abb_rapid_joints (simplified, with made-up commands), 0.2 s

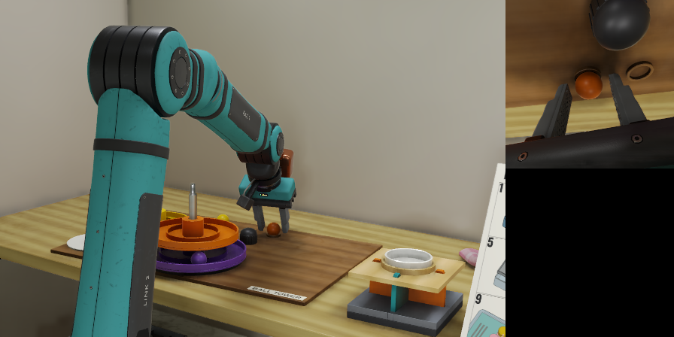R joints -34 10 104 0 39 0, 700 430 33, 38 25 -89, -56 83 0, 44. Camera -343 -861 507, 59 78 -21, 80 -61 1
MoveAbsJ [-34.0,9.9,104.2,-0.1,38.7,0.2], v10, fine, tool0;
g_MoveTo 44.2;

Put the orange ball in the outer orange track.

MoveAbsJ [-34.0,10.1,104.4,-0.1,38.3,0.2], v30, fine, tool0;
